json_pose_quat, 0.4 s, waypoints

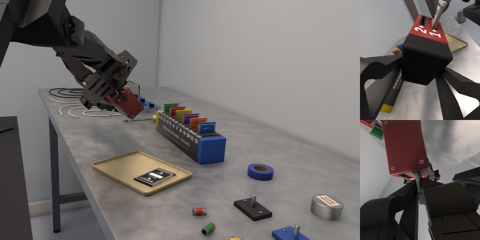R 401 140 172, 27 86 -44, -73 -11 -67, 4. L 442 217 126, 31 -93 -22, -76 -10 -64, 49. Camera 158 -710 326, 45 85 -25, 89 -45 6
{"right": {"position": [0.401, 0.140, 0.172], "rotation": [0.520, -0.736, 0.420, 0.111], "gripper": 0.004}, "left": {"position": [0.442, 0.217, 0.126], "rotation": [0.164, 0.431, -0.652, 0.602], "gripper": 0.049}}

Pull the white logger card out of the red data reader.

{"right": {"position": [0.400, 0.134, 0.180], "rotation": [0.545, -0.750, 0.344, 0.147], "gripper": 0.000}, "left": {"position": [0.441, 0.210, 0.133], "rotation": [0.165, 0.388, -0.627, 0.656], "gripper": 0.038}}
